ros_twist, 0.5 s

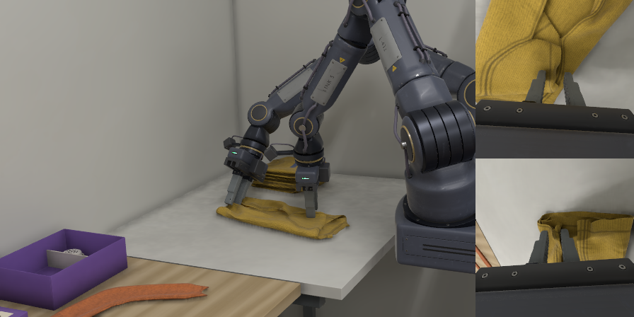R 624 -19 808, 15 53 -84, -18 -82 -55, 19. L 417 -25 810, 6 -19 -98, 25 -95 20, 28. Base. Camera -308 1589 1362, 48 -85 -23, -87 -48 -5

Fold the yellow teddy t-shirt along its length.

right_twist: {linear: {x: -0.009, y: -0.039, z: 0.049}, angular: {x: -0.06, y: 0.19, z: -0.28}}
right_gripper: {position: 0.023}
left_twist: {linear: {x: 0.015, y: 0.029, z: 0.061}, angular: {x: -0.02, y: -0.03, z: -0.42}}
left_gripper: {position: 0.028}
cmd_vel: {linear: {x: 0.000, y: 0.000}, angular: {z: 0.000}}
